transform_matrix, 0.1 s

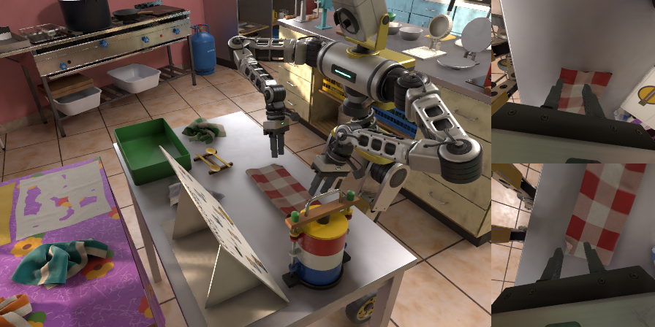R 314 -64 58, 12 32 -94, 83 48 27, 40. L 319 179 53, 31 -15 -94, 95 -2 32, 37. Base. Camera 904 879 757, -36 -75 -56, -89 46 -4
right matrix: -0.540 0.833 0.122 0.314 0.816 0.482 0.320 -0.064 0.207 0.272 -0.940 0.058; gripper: 0.040
left matrix: 0.061 0.948 0.314 0.319 0.989 -0.015 -0.147 0.179 -0.134 0.319 -0.938 0.053; gripper: 0.037
base: 0.000 0.000 0.000

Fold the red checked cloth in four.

right matrix: -0.610 0.789 0.077 0.318 0.773 0.570 0.278 -0.056 0.176 0.229 -0.957 0.068
left matrix: 0.044 0.966 0.256 0.322 0.989 -0.007 -0.145 0.185 -0.138 0.260 -0.956 0.066; gripper: 0.049
